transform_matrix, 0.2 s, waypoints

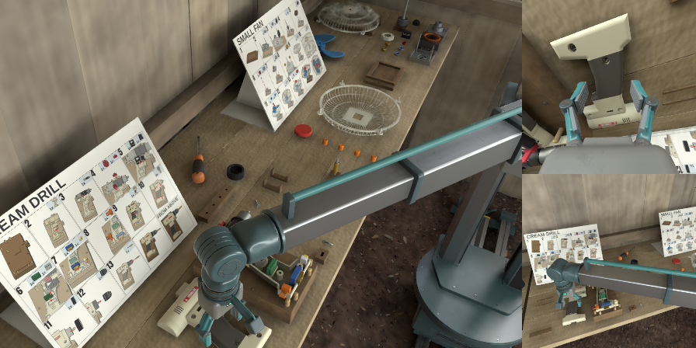R 896 -549 33, 0 0 -100, 96 -29 0, 70. Base. Camera 1345 -275 920, -67 -31 -67, -46 89 5
matrix: 0.294 0.956 -0.004 0.896 0.956 -0.294 0.002 -0.549 0.000 -0.004 -1.000 0.033; gripper: 0.070
base: 0.000 0.000 0.000

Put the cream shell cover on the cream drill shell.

matrix: 0.294 0.956 -0.003 0.896 0.956 -0.294 0.001 -0.549 0.000 -0.004 -1.000 0.018
